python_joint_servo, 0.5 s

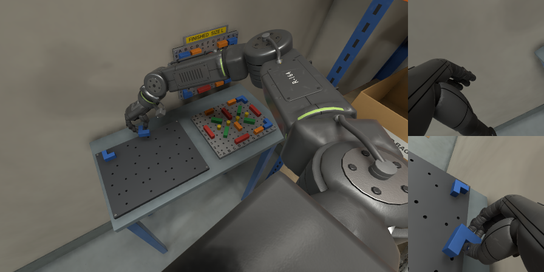R joints 85 41 -108 83 108 -34 -31, 578 -140 959, 0 0 -100, 49 87 0, 10, tips 13 28 104, 19 51 105, 6 51 105, -9 35 48, -18 34 44. L joints 144 61 -128 129 81 -67 67, 460 220 1209, 0 0 -100, -100 0 0, 81, tips 13 10 103, 18 -89 104, 3 -90 105, -11 -90 102, -24 -88 86. Torso joints 817. Base. Head -38 53. Camera 112 -46 1479, 47 -38 -80, -62 -78 0
right.servo_j([1.484, 0.716, -1.893, 1.440, 1.886, -0.587, -0.538])
right.gripper.move(0.010)
right.move_thumb(0.013, 0.028, 0.104)
right.move_index(0.019, 0.051, 0.105)
right.move_middle(0.006, 0.051, 0.105)
right.move_ring(-0.009, 0.035, 0.048)
right.move_little(-0.018, 0.034, 0.044)
left.servo_j([2.506, 1.063, -2.233, 2.252, 1.418, -1.168, 1.174])
left.gripper.move(0.081)
left.move_thumb(0.013, 0.010, 0.103)
left.move_index(0.018, -0.089, 0.104)
left.move_middle(0.003, -0.090, 0.105)
left.move_ring(-0.011, -0.090, 0.102)
left.move_little(-0.024, -0.088, 0.086)
torso.move(0.817)
base.move(0.000, 0.000, 0.000)
head.move(-0.672, 0.924)

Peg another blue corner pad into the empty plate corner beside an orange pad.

right.servo_j([1.655, 0.917, -2.145, 1.645, 1.452, -0.418, 0.201])
right.gripper.move(0.000)
right.move_thumb(0.014, 0.043, 0.099)
right.move_index(0.018, 0.043, 0.102)
right.move_middle(0.005, 0.042, 0.102)
right.move_ring(-0.009, 0.035, 0.047)
right.move_little(-0.018, 0.035, 0.043)
left.servo_j([2.505, 1.062, -2.234, 2.253, 1.416, -1.167, 1.176])
